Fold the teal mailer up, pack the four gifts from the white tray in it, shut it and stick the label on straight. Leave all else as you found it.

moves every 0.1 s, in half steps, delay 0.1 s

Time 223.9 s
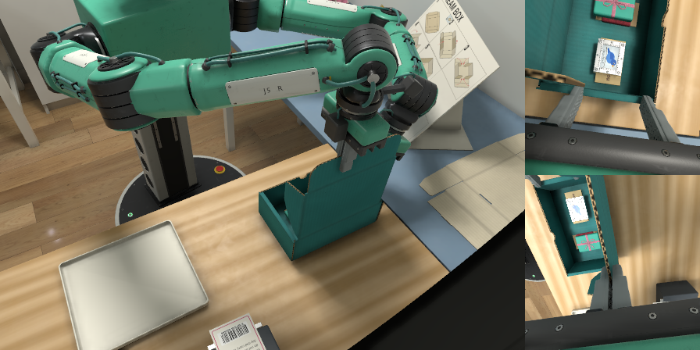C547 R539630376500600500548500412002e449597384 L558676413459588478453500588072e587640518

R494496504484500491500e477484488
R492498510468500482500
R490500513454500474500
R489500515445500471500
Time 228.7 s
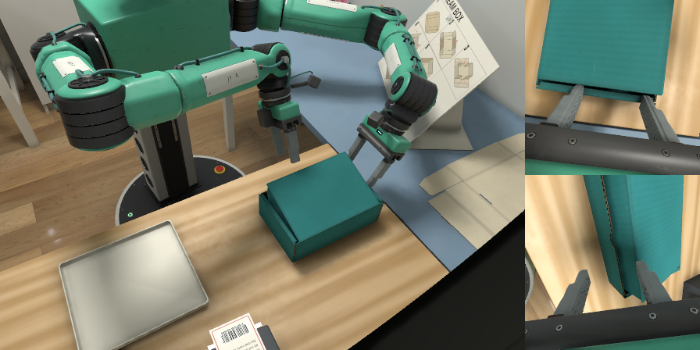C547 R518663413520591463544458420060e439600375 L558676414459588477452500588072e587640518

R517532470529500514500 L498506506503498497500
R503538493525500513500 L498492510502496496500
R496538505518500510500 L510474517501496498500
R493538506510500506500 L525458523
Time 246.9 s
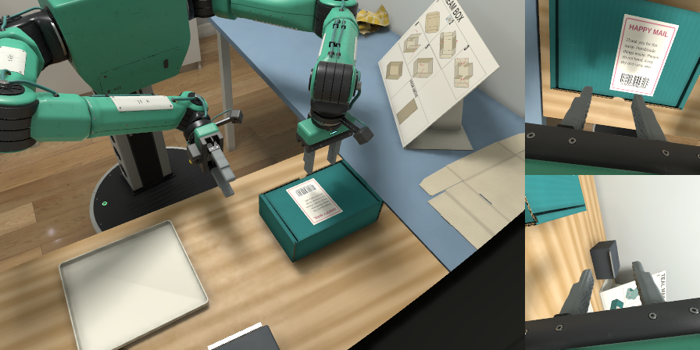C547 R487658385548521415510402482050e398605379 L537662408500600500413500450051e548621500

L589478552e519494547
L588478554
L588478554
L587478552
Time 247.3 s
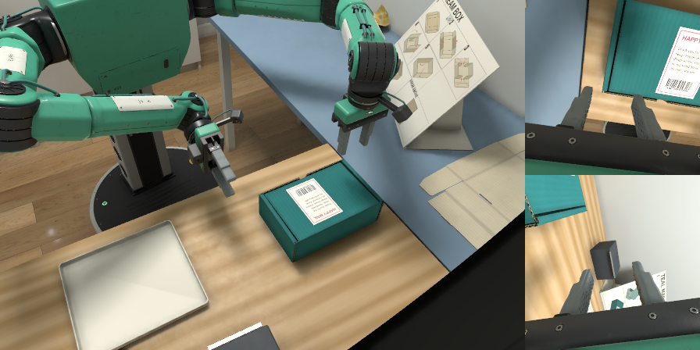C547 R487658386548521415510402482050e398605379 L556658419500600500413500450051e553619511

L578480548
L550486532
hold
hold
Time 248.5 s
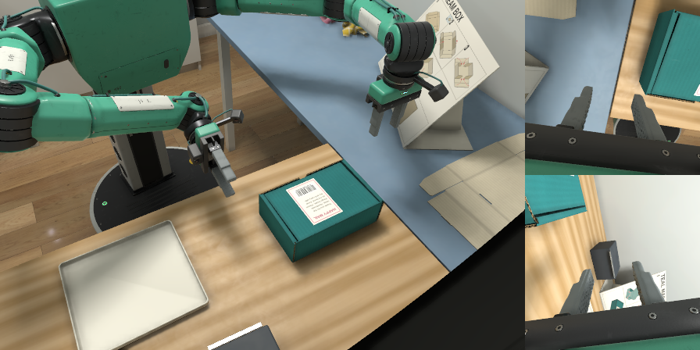C547 R487658386548521415510402482050e398605379 L572655428500600500413500450051e555619518

hold
hold
hold
hold
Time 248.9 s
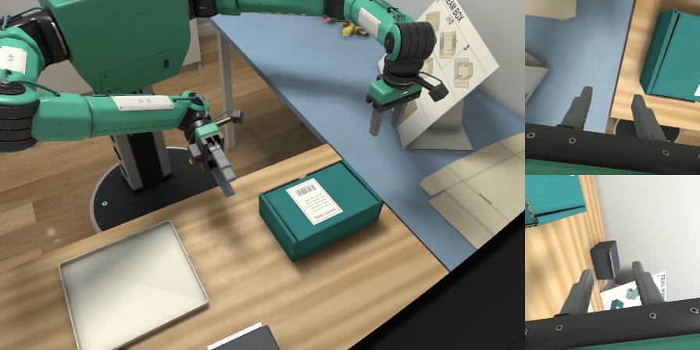C547 R487658386548521415510402482050e398605379 L572655428500600500413500450051e555619518

done
